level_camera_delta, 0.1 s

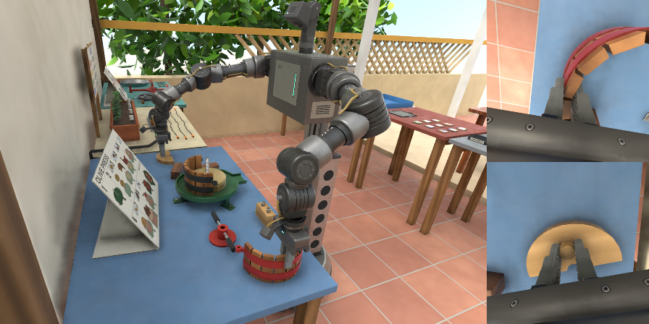R -388 615 1357, 0 100 0, -40 0 92, 20. L 146 574 594, 0 100 0, -38 0 93, 12. Base. Camera 1471, 2 43 90, 100 -5 0

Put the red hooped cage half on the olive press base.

R505466505500502500480 L498463510500496500488 B500500500
